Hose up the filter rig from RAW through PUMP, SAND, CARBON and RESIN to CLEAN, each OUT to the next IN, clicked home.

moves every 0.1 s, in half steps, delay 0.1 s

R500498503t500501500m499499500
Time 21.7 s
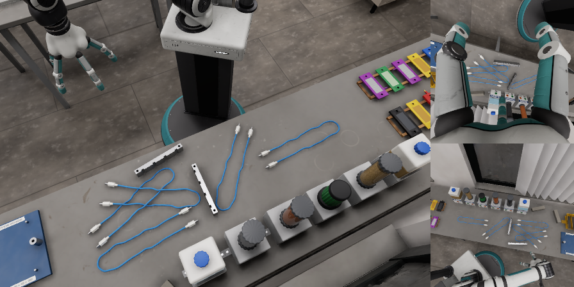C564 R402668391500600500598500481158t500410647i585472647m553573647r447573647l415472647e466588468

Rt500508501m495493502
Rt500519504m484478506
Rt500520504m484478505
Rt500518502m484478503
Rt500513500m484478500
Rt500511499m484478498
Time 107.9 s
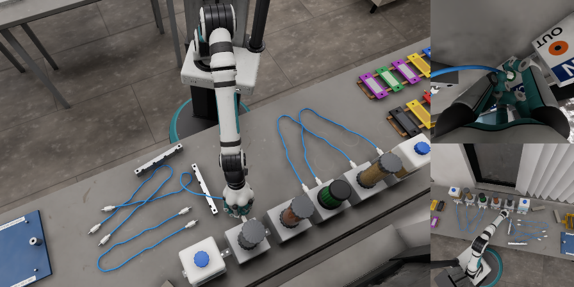C564 R523761305517587453530450419022t500525607i517495647m485481579r504492625l483495647e499651419

hold
Ri499500500
hold
R496492505
R491464516500502500500
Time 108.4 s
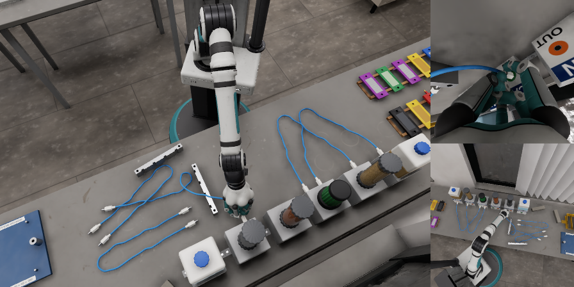C564 R523761305517587453530450419022t500525606i516495647m485481579r504492625l484495646e499651420

R482438531500506500500
R465442554500514500500
R445464564500522500500
R420484540500526500500
R401498509501526498500
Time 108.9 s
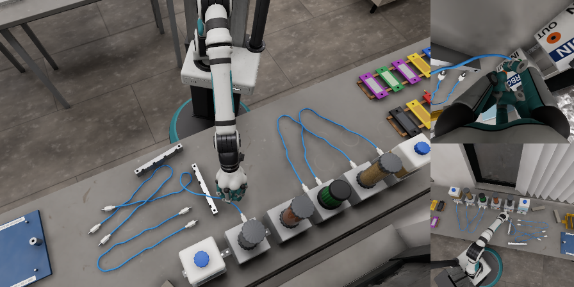C564 R514750316511586451519450416023t500524607i516495647m485481579r504492625l484495646e496643432

R394506489501526498500
R393506480500526500500
R395506477499526502500
R395506477500526500500
R395506474500528500500
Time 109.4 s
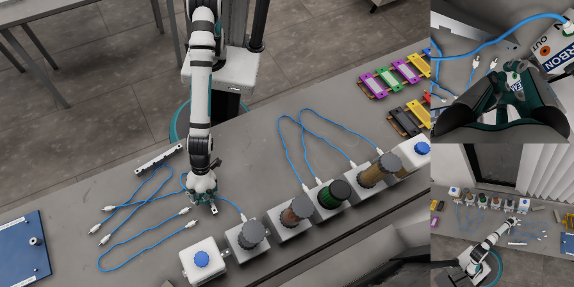C564 R485752312500587450498450413022t500525606i516495647m485481579r504492625l484495646e490643431

R396506473502528501500
R399506472500526503500
R397506471499526502500
R397508471499526502500
R398508469500526500500
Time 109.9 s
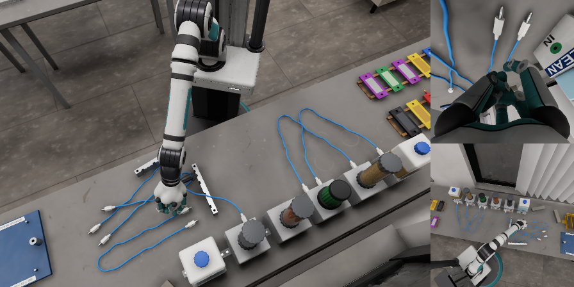C564 R457754304487587452477451416022t500525607i516495647m485481579r504492625l484495646e482649422

R400506471500528500500
R397506471499528502500
R398506469499526502500
R398506469499526502500
R403506470499526502500
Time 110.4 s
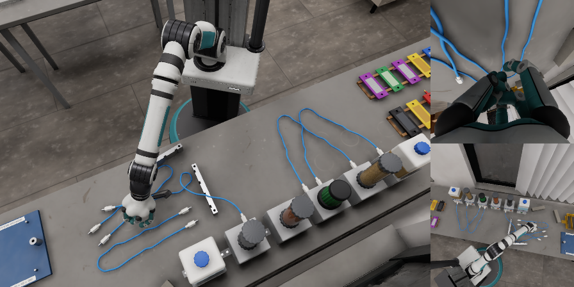C564 R429757295476587457457451424022t500525606i516495647m485481579r504492625l484495646e473659412

R409506472499524502500
R421506476498520499500
R434504481498516499500
R452502487499510502500
R466500492
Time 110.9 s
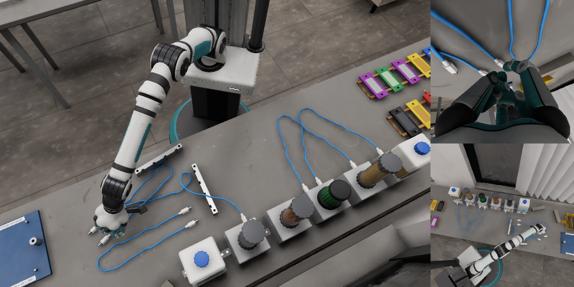C564 R406759288468587462443451434023t500525607i516495647m485481579r504492625l484495646e463676402

R482498497
hold
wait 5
R502498501
hold
hold
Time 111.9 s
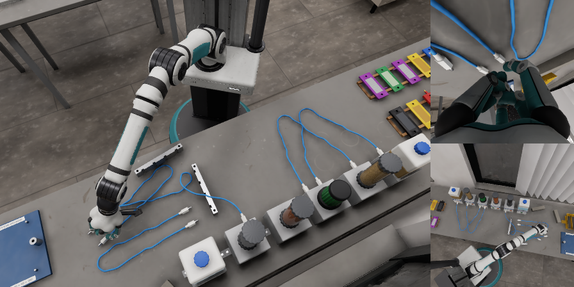C564 R404759287468587462443450435023t500525607i516495647m485481579r504492625l484495646e462677402

hold
R503520502500502500500
R505542504500504500500
R503548502
R502538501499502502500
